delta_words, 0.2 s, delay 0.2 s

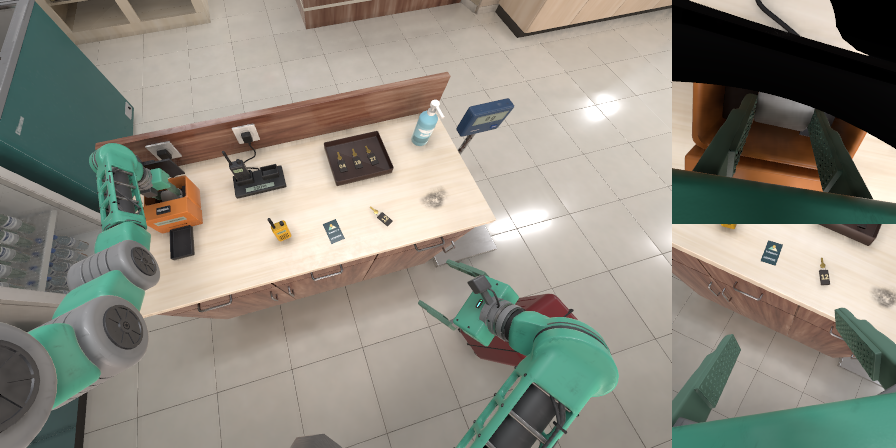R 235 583 86, -39 77 51, 60 -20 77, 104. L -600 797 436, -4 99 13, 96 0 27, 54. Base. Camera 877, 0 93 38, 100 0 0

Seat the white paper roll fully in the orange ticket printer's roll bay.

R right 0 L down 21 near 1 tipaway 0 close 10 B500500500
